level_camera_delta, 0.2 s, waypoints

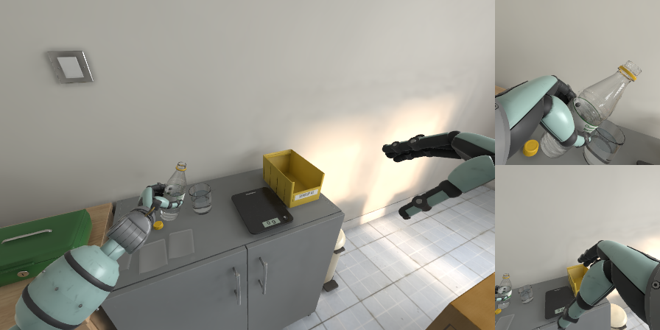R 232 178 267, -63 66 41, 23 -35 91, 96, tips 15 -12 123, 21 106 124, 4 106 125, -13 107 122. L -242 425 532, 47 50 72, 71 26 -65, 52, tips 16 -13 124, 21 -80 125, 4 -81 125, -12 -79 121. Camera 552, 0 50 86, 100 0 0

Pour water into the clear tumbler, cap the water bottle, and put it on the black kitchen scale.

R500500500500500500500 L544499474499506487485t501475495i500513498m500508498r500502500
